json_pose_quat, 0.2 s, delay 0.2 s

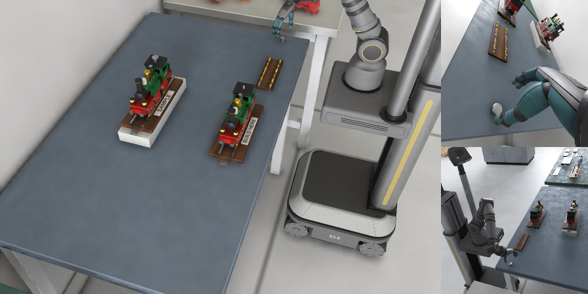R 397 -161 56, 0 0 -100, 51 86 0, 66, tips 13 0 105, 20 79 106, 6 79 106. Base. Camera 143 1389 1061, 22 -64 -74, -95 -31 -1
{"arm": {"position": [0.397, -0.161, 0.056], "rotation": [0.001, -0.267, -0.964, 0.000], "gripper": 0.066, "thumb": [0.013, 0.000, 0.105], "index": [0.020, 0.079, 0.106], "middle": [0.006, 0.079, 0.106]}, "base": [0.000, 0.000, 0.000]}

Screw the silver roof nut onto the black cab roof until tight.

{"arm": {"position": [0.396, -0.173, 0.037], "rotation": [0.001, -0.261, -0.965, 0.001], "middle": [0.006, 0.078, 0.106]}}
